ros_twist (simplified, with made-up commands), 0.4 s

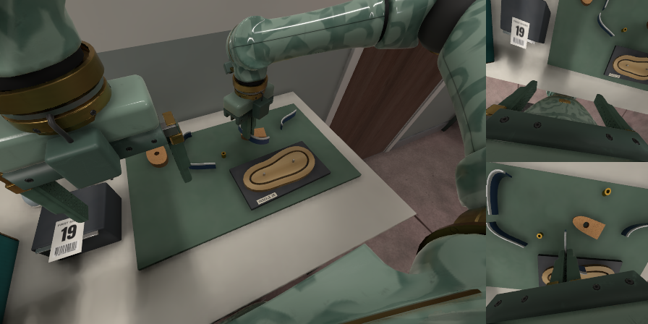R 493 -212 87, 1 0 -100, 32 -95 0, 3. L 323 28 242, 0 0 -100, 0 -100 0, 110. Camera 155 -33 455, 55 -27 -79, -44 -90 0

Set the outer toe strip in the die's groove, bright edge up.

right_twist: {linear: {x: -0.127, y: -0.082, z: 0.001}, angular: {x: 0.01, y: -0.01, z: 1.40}}
right_gripper: {position: 0.000}
left_twist: {linear: {x: 0.000, y: 0.000, z: 0.000}, angular: {x: 0.00, y: 0.00, z: 0.00}}
left_gripper: {position: 0.110}
